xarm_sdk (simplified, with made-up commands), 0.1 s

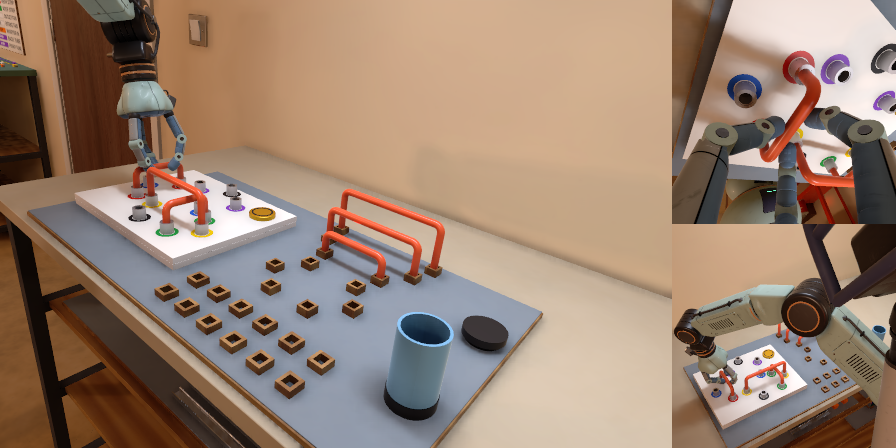R 478 282 81, -1 -28 -96, 1 -96 28, 24, tips 0 -8 144, 21 16 147, -21 16 148. Base. Camera 51 -501 362, 72 57 -40, 65 -75 9
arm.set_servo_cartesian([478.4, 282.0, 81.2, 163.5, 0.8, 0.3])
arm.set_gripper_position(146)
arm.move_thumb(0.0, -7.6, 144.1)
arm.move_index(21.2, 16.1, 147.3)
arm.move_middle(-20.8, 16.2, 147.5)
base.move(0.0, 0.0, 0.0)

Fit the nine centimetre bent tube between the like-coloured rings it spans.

arm.set_servo_cartesian([478.1, 279.0, 81.7, 163.6, 0.9, 0.3])
arm.set_gripper_position(143)
arm.move_thumb(0.0, -8.1, 145.6)
arm.move_index(21.7, 16.1, 147.3)
arm.move_middle(-21.3, 16.1, 147.6)
base.move(0.0, -0.1, 0.0)
